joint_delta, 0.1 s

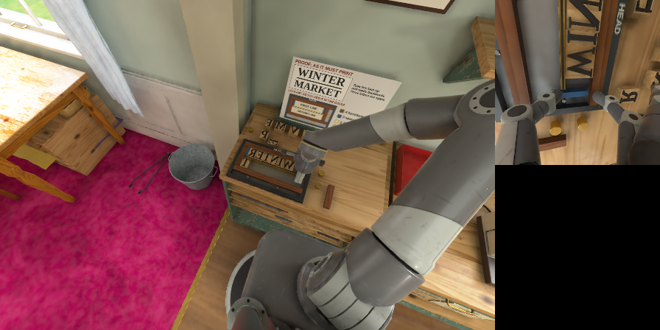R joints 27 52 48 128 -108 43 86, 512 113 52, 23 -1 -97, 97 -3 23, 56, tips 0 -41 176, 30 125 157, 0 39 178, -30 124 157. Torso joints 886. Base. Camera 3 180 878, 46 17 -87, 35 -94 0

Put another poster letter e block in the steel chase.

R498503498486513499482501i500500500m500500500r500500500 B500500500
